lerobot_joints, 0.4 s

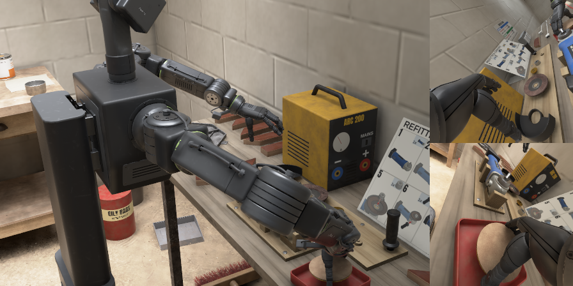R joints 89 81 -128 107 115 -22 -54, 400 -337 31, 0 0 -100, 61 79 0, 81, tips 12 -15 101, 18 96 101, 4 91 104, -10 90 102, -24 85 88. L joints 87 64 -108 113 63 -14 12, 530 160 169, 31 -22 -92, -57 74 -37, 81, tips 13 10 103, 18 -89 104, 3 -90 105, -11 -90 102, -24 -88 86. Torso joints 813. Base. Camera -284 -1181 856, 39 82 -41, 89 -45 -5
{"right_j1.pos": 88.8, "right_j2.pos": 81.3, "right_j3.pos": -128.3, "right_j4.pos": 106.6, "right_j5.pos": 114.5, "right_j6.pos": -22.2, "right_j7.pos": -54.3, "right_grip.pos": 100, "right_thumb_x.pos": 12.0, "right_thumb_y.pos": -14.5, "right_thumb_z.pos": 100.9, "right_index_x.pos": 17.8, "right_index_y.pos": 95.6, "right_index_z.pos": 100.8, "right_middle_x.pos": 3.5, "right_middle_y.pos": 91.1, "right_middle_z.pos": 104.3, "right_ring_x.pos": -10.1, "right_ring_y.pos": 89.9, "right_ring_z.pos": 102.4, "right_little_x.pos": -23.6, "right_little_y.pos": 84.7, "right_little_z.pos": 87.6, "left_j1.pos": 87.4, "left_j2.pos": 63.7, "left_j3.pos": -108.0, "left_j4.pos": 112.7, "left_j5.pos": 63.3, "left_j6.pos": -13.6, "left_j7.pos": 12.2, "left_grip.pos": 100, "left_thumb_x.pos": 12.6, "left_thumb_y.pos": 10.4, "left_thumb_z.pos": 103.3, "left_index_x.pos": 17.7, "left_index_y.pos": -89.0, "left_index_z.pos": 104.2, "left_middle_x.pos": 3.3, "left_middle_y.pos": -89.5, "left_middle_z.pos": 105.2, "left_ring_x.pos": -10.5, "left_ring_y.pos": -90.1, "left_ring_z.pos": 102.1, "left_little_x.pos": -23.7, "left_little_y.pos": -87.9, "left_little_z.pos": 85.7, "t1.pos": 812.5, "forward.pos": 0.0, "left.pos": 0.0, "turn_left.pos": 0.0}

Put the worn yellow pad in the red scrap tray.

{"right_j1.pos": 82.3, "right_j2.pos": 78.5, "right_j3.pos": -126.1, "right_j4.pos": 103.0, "right_j5.pos": 122.2, "right_j6.pos": -18.6, "right_j7.pos": -63.5, "right_grip.pos": 100, "right_thumb_x.pos": 9.0, "right_thumb_y.pos": -4.5, "right_thumb_z.pos": 102.9, "right_index_x.pos": 15.8, "right_index_y.pos": 84.6, "right_index_z.pos": 104.8, "right_middle_x.pos": 4.1, "right_middle_y.pos": 84.2, "right_middle_z.pos": 105.3, "right_ring_x.pos": -9.2, "right_ring_y.pos": 82.2, "right_ring_z.pos": 104.1, "right_little_x.pos": -23.9, "right_little_y.pos": 85.8, "right_little_z.pos": 86.9, "left_j1.pos": 87.4, "left_j2.pos": 63.7, "left_j3.pos": -108.0, "left_j4.pos": 112.7, "left_j5.pos": 63.3, "left_j6.pos": -13.6, "left_j7.pos": 12.2, "left_grip.pos": 100, "left_thumb_x.pos": 12.6, "left_thumb_y.pos": 10.4, "left_thumb_z.pos": 103.3, "left_index_x.pos": 17.7, "left_index_y.pos": -89.0, "left_index_z.pos": 104.2, "left_middle_x.pos": 3.3, "left_middle_y.pos": -89.5, "left_middle_z.pos": 105.2, "left_ring_x.pos": -10.5, "left_ring_y.pos": -90.1, "left_ring_z.pos": 102.1, "left_little_x.pos": -23.7, "left_little_y.pos": -87.9, "left_little_z.pos": 85.7, "t1.pos": 812.6, "forward.pos": -0.1, "left.pos": -0.1, "turn_left.pos": 0.0}
